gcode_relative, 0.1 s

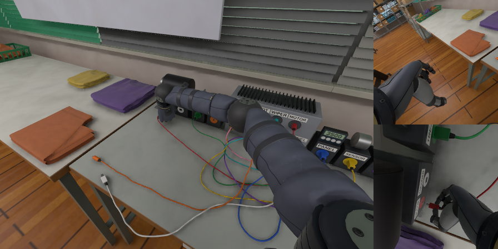R 791 -309 840, 91 -3 -40, -40 -22 -89, 2, tips 17 34 106, 18 58 108, 6 45 63, -10 43 56, -22 42 51. L 429 381 1091, 9 -24 -97, -94 -34 -1, 51, tips 15 -2 124, 15 -92 125, 6 -43 74, -10 -40 66, -21 -39 59. Base. Head -31 38. Camera 124 -45 1302, 68 -41 -62, -51 -86 0

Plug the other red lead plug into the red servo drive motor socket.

T1 G91 G1 X0.1 Y-0.5 Z0.2 A0.0 B0.0 C0.0 S0.0
